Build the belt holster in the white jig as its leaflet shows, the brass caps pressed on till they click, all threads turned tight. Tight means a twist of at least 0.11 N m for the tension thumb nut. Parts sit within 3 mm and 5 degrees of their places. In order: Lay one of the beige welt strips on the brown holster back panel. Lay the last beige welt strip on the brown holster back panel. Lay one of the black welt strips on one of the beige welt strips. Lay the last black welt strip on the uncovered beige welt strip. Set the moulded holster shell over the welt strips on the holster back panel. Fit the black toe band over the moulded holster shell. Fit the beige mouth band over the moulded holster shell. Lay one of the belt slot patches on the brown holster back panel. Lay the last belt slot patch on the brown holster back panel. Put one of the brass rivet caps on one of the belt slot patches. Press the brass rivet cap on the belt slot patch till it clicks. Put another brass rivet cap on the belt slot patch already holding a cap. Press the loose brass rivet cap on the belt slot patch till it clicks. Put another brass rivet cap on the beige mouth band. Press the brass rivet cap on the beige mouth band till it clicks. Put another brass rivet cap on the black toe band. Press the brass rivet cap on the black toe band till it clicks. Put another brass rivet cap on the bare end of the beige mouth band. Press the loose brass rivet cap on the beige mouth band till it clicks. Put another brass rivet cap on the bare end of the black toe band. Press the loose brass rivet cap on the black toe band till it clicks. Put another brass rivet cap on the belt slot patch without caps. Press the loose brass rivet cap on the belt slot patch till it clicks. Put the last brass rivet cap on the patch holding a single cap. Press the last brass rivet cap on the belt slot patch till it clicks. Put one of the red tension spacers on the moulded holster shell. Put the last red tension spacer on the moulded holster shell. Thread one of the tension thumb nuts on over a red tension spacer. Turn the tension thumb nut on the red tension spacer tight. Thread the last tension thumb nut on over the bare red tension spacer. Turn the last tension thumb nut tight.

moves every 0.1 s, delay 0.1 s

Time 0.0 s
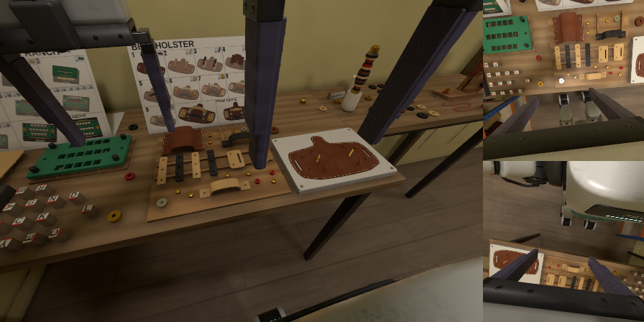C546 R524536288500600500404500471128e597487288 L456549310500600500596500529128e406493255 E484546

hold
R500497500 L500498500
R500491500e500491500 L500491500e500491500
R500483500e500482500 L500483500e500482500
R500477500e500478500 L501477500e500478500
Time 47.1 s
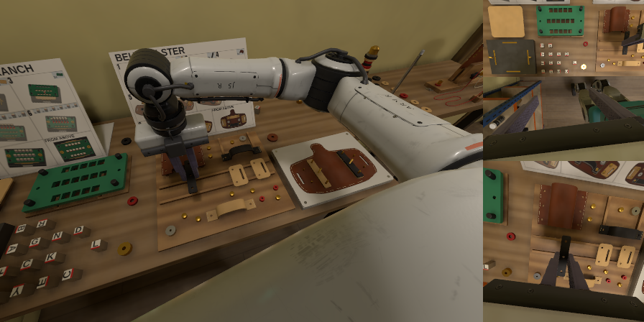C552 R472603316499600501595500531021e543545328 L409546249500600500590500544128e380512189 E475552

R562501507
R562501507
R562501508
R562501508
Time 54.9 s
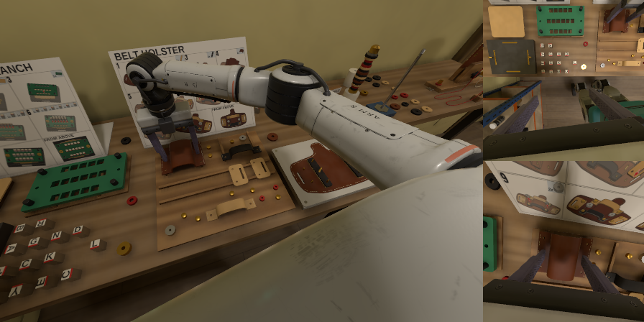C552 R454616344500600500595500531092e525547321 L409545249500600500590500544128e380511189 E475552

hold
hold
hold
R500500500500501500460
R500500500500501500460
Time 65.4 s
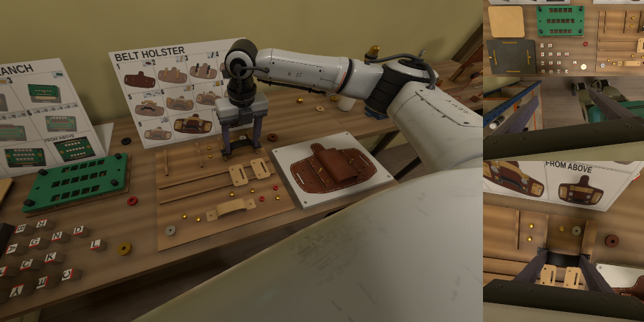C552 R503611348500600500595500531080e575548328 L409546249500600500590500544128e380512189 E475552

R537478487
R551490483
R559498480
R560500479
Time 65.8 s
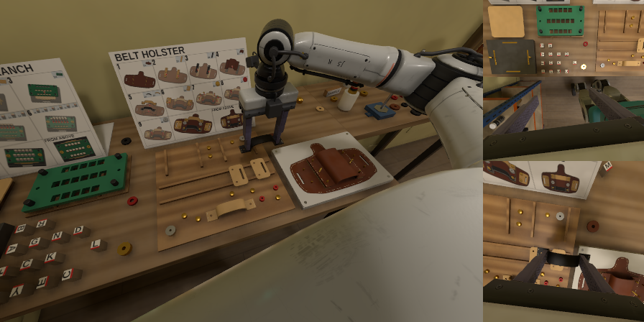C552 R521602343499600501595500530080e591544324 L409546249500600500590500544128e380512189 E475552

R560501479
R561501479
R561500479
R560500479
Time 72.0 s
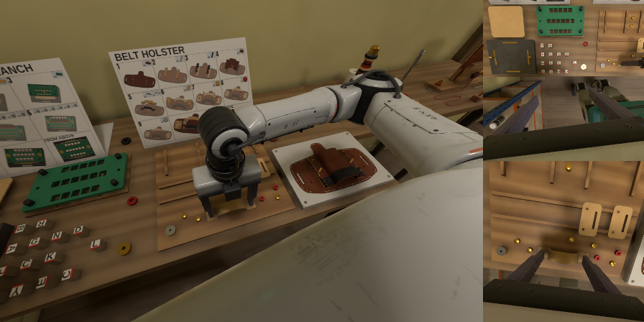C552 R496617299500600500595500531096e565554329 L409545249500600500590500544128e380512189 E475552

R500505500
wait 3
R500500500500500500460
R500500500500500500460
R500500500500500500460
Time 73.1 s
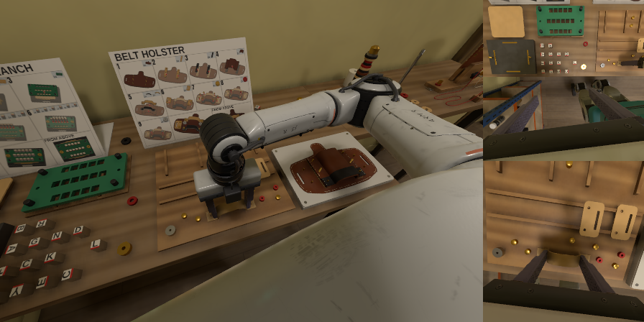C552 R496620300500600500595500531080e566555328 L409545249500600500590500544128e380512189 E475552

R500493500500500500490
R500486500
R500477500
R504469502
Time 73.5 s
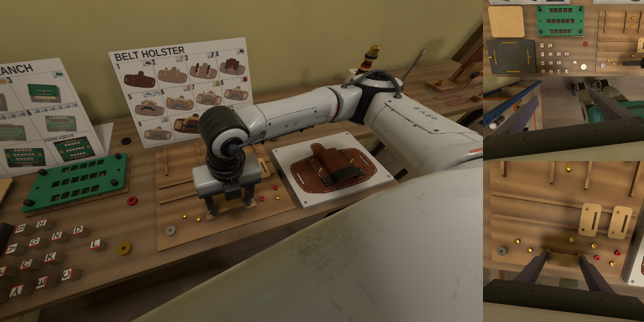C552 R496615300500600500595500531080e566554329 L409545249500600500590500544128e380512189 E475552

R512464506
R525470514
R541485523
R552497529
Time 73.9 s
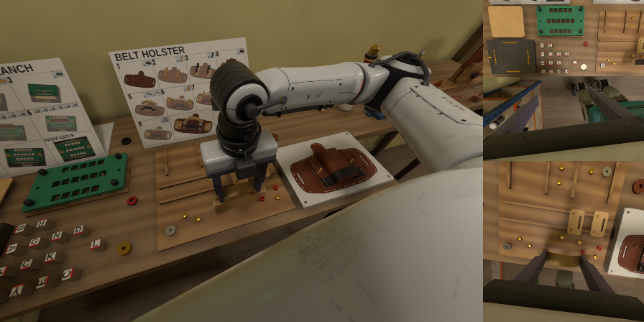C552 R502602303500600500595500531080e572546329 L409546249500600500590500544128e380512189 E475552

R555501529
R554500529
R554500530
R554500530
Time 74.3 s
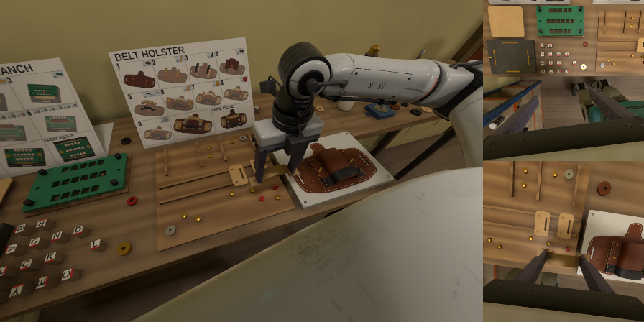C552 R528602317499600500595501531080e600544319 L409545249500600500590500544128e380512189 E475552

R554500530
R554500530
R554500530
R552501529
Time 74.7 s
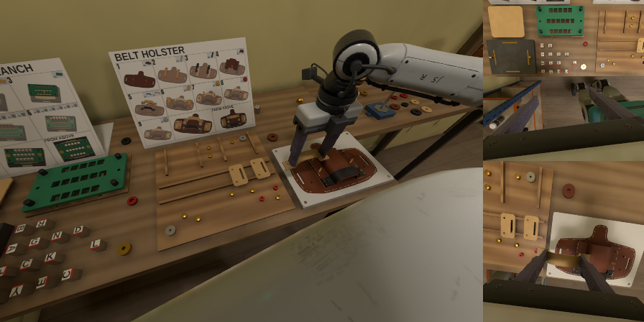C552 R549602329499600500595501531080e619541303 L409545249500600500590500544128e379512189 E475552

R549501527
R539503522
R525508514
R512509507
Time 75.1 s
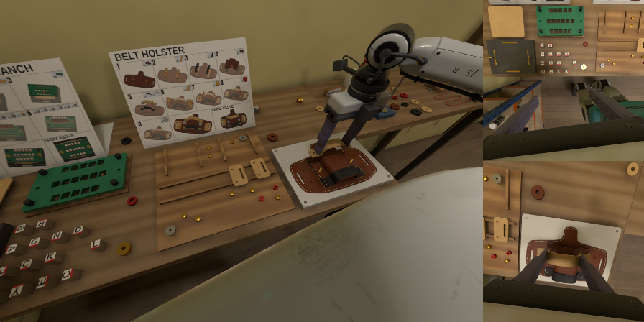C552 R571603341499600500595501531080e627538292 L409545249500600500590500544128e379512189 E475552

R504506503
R500503500
hold
hold
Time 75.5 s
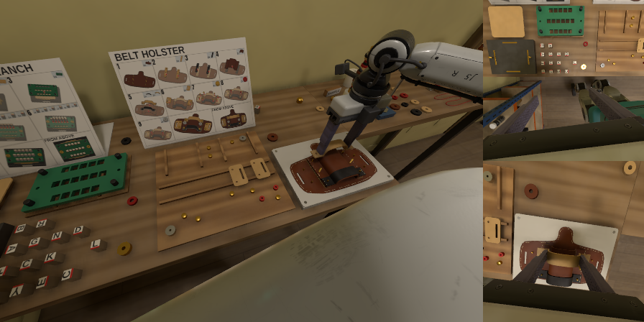C552 R573605343500600500595500531080e628538291 L409545249500600500590500544128e380512189 E475552

hold
hold
R500500500
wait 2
R500502500
R500505500
R500509500
R500512500
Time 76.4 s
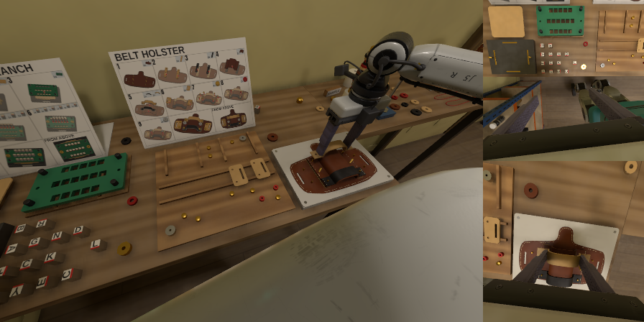C552 R573606342500600500595500531080e628538291 L409545249500600500590500544128e380512189 E475552

R500514500
R500514500
R500510500
R500505500
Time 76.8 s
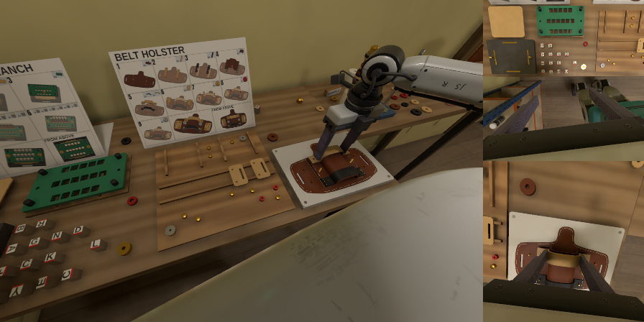C552 R573611342500600500595500531080e628538292 L409545249500600500590500544128e380512189 E475552

R500502500
hold
hold
hold
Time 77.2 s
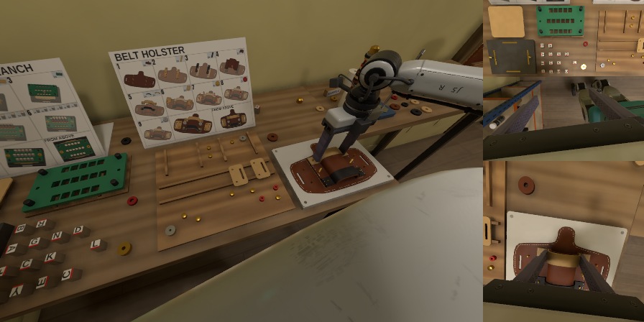C552 R573614342500600500595500531080e628538292 L409545249500600500590500544128e380512189 E475552

R500499500500500500510
R500499500500500500504
R500497500
R500493500
R498486499
R493477499
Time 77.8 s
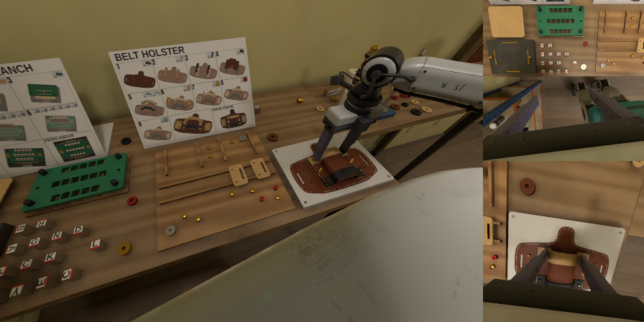C552 R572611342500600500595500531084e628538291 L409545249500600500590500544128e380512189 E475552

R480477497
R462486494
R448494492e477506534
R440498491e469506539
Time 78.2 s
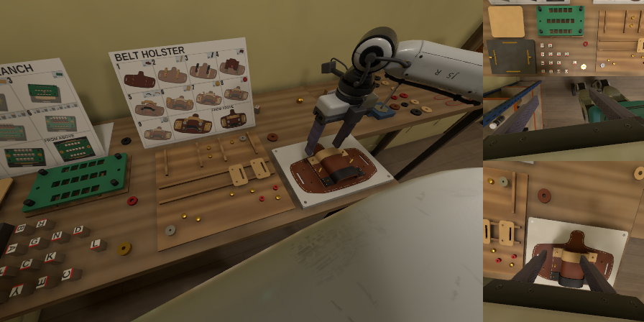C552 R560603340500600500595500531084e624540297 L409545249500600500590500544128e379512189 E475552

R437499491e462507541
R437501490
R439503491
R443507491
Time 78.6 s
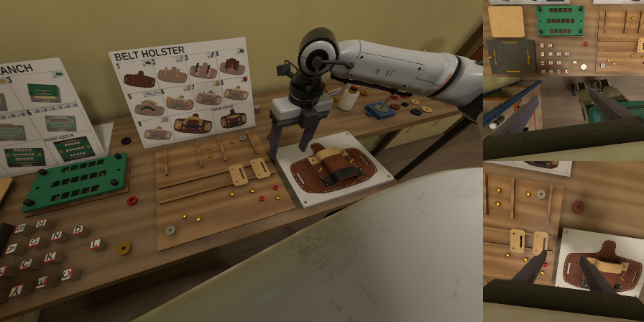C552 R537603336501600500595499531084e608542314 L409545249500600500590500544128e380512189 E475552

R456512493
R477518496
R493518499
R499511500
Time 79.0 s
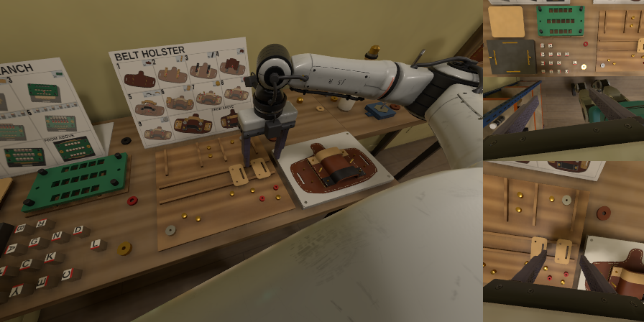C552 R518609333501600500595499531084e592547323 L409545249500600500590500544128e380511189 E475552

R500504500
hold
hold
hold
hold
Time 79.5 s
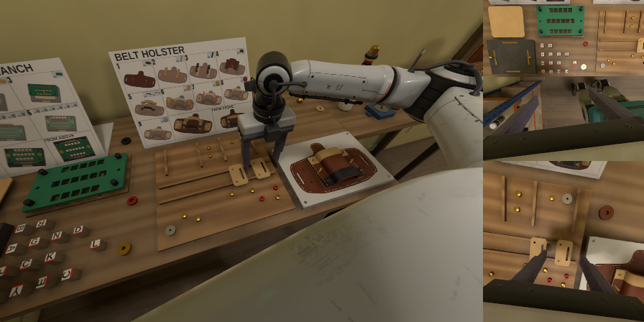C552 R518611333500600500595500531084e592548323 L409545249500600500590500544128e380512189 E475552

hold
R500502500500500500476
R500505500
R501510500
R501513500
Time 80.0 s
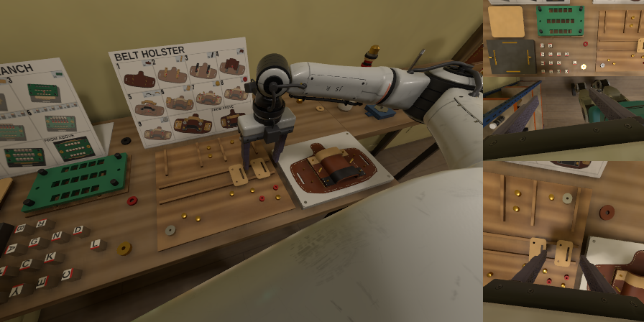C552 R518613333500600500595500531084e592548323 L409545249500600500590500544128e380512189 E475552

R500514500
R500512500
R500508500
hold
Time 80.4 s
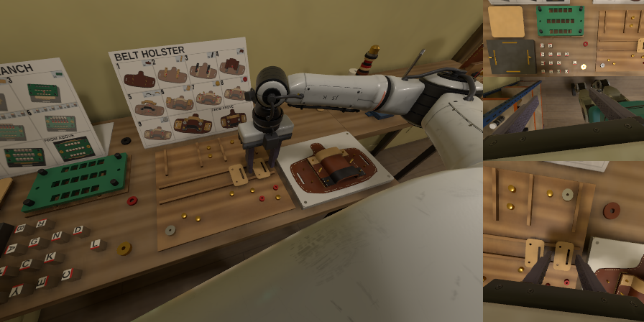C552 R518618333500600500595500531060e592550322 L409545249500600500590500544128e380512189 E475552

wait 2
R500500500500500500460
R500500500500500500460
R500500500500500500460
R500500500500500500460
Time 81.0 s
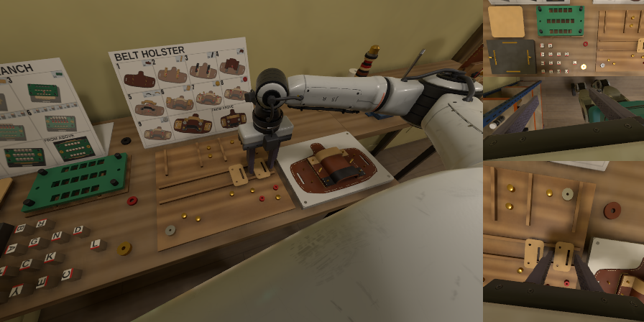C552 R518619333500600500595500531045e592551322 L409545249500600500590500544128e380512189 E475552

R500500500500500500490
R500500500500500500490
R500498500500500500490
R500494500
R500487500
R500478500
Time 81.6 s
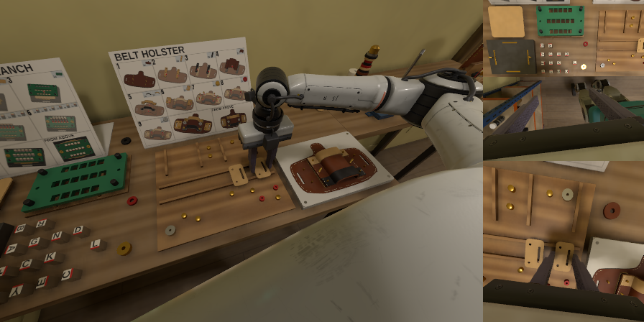C552 R518617333500600500595500531044e592550322 L409545249500600500590500544128e380512189 E475552

R506472500
R517469501
R532475503
R548488504
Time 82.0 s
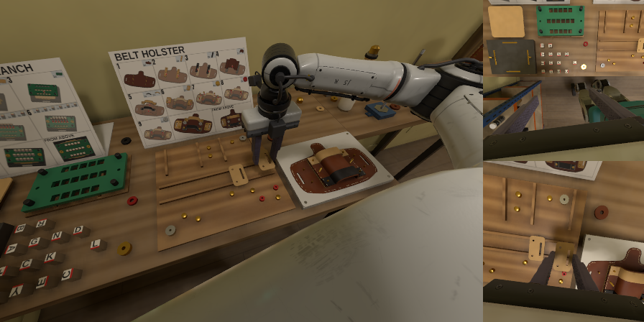C552 R521606334500600500595500531044e595546322 L409545249500600500590500544128e380512189 E475552

R557498505
R560501505
R560501505
R560500505
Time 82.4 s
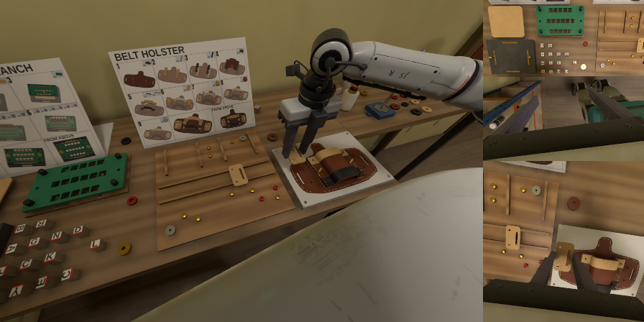C552 R541603336499600500595501531044e614542308 L409545249500600500590500544128e379512189 E475552

R559500505
R560500505
R560500505
R560500505
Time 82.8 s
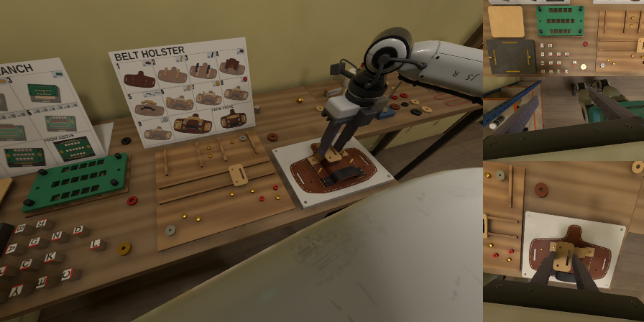C552 R567603338499600500595501531044e629537290 L409545249500600500590500544128e380512189 E475552

R556502505
R551506505e508495477
R538511504e505500485
R519516502
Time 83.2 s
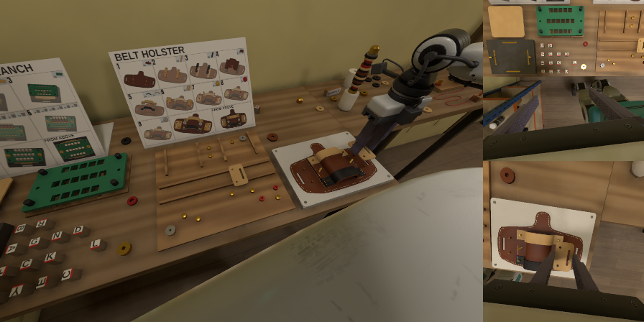C552 R595604341499600500595501531044e634533276 L409545249500600500590500544128e380512189 E475552

R506515500
R501508500
R500503500
hold
